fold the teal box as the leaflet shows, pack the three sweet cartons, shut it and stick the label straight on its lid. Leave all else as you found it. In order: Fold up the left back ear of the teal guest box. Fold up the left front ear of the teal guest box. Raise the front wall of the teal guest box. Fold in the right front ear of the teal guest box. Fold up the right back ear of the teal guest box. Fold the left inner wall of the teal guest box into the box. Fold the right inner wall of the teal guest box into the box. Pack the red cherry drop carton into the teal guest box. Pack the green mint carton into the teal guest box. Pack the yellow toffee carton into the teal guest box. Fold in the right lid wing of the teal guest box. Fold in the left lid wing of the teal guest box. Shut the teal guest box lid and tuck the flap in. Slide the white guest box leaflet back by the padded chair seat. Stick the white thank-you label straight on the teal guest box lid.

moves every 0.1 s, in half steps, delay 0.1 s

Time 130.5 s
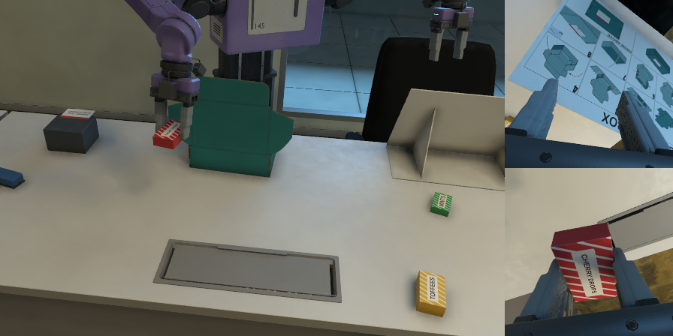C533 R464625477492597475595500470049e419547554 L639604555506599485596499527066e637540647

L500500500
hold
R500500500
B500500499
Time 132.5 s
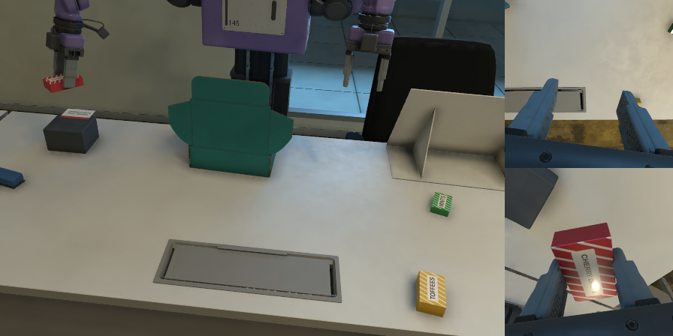C533 R381621536480597483564500423049e386546628 L565604498496599484594498467066e616540573

R503498497 L504500501 B500500476
hold
R503500497 L504500501
hold
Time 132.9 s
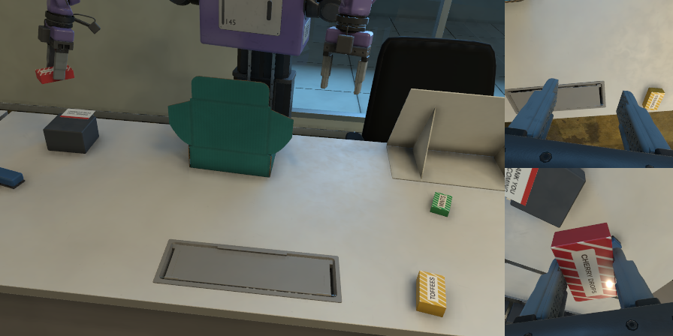C533 R375621543479597484559500419049e386546633 L557604495495599484592498461066e613540568

hold
hold
hold
L533526500504500499500
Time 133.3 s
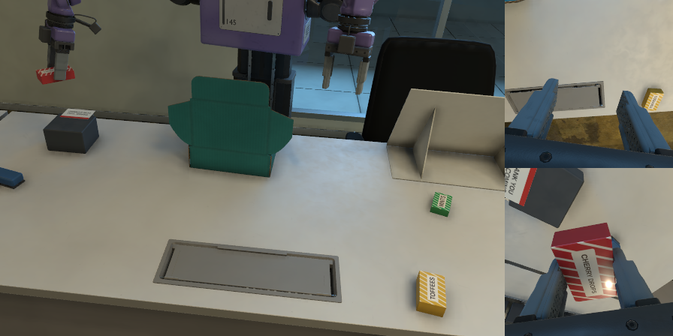C533 R376621543479597484559500419049e386546632 L558604496495599484592498461066e613540569

L567552497506500499500
L594574497508500498500
L600578495508500498500e546556509
L598578496509502496500e541558508
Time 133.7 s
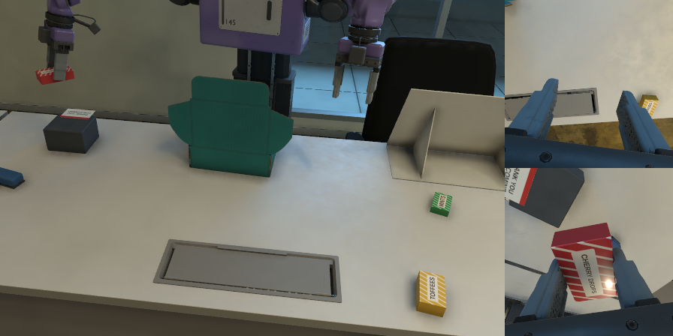C533 R375622543479597485559500419049e386546632 L567611495496599487592499461066e618544570

L596576496509502496500
L594576497509500496500
L596576496507500496500
L598578498507500496500
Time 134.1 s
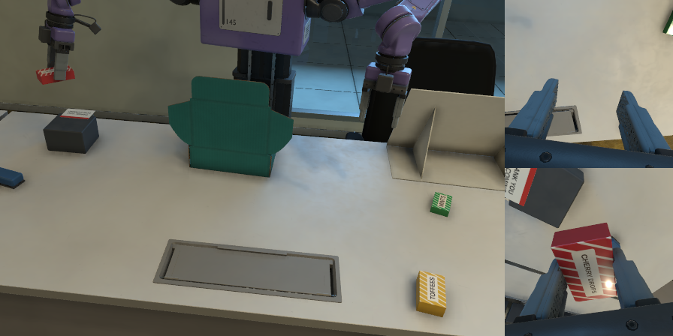C533 R375622543479597485559500419049e386546632 L586627494498600493592499461066e626556571

L598578498507500496500
L596576496509500496500e512540499
L596576496509500496500
L596574496509502496500
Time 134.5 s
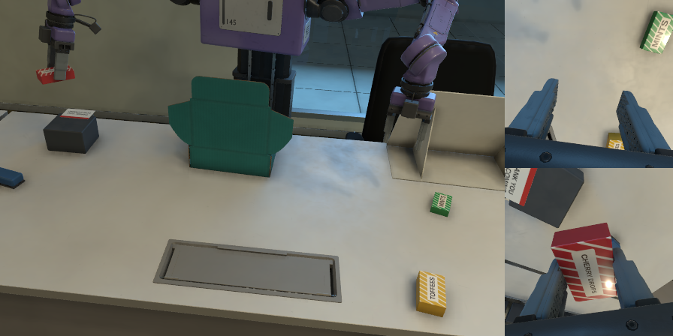C533 R376621543479597484559500419049e386546632 L603640493500600498592500460066e628564571

L596576496507502496500
L596574496507500496500
L596574496507500496500
L596574494507500496500
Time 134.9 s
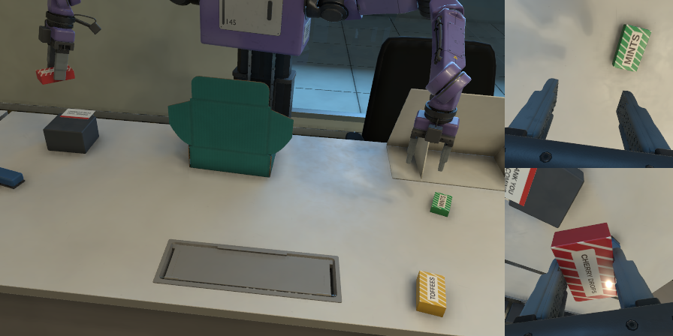C533 R376621543479597484559500419049e386546632 L620654493502600504592500460066e626567567

L592572495507502496500
L563550494
L530524496
hold
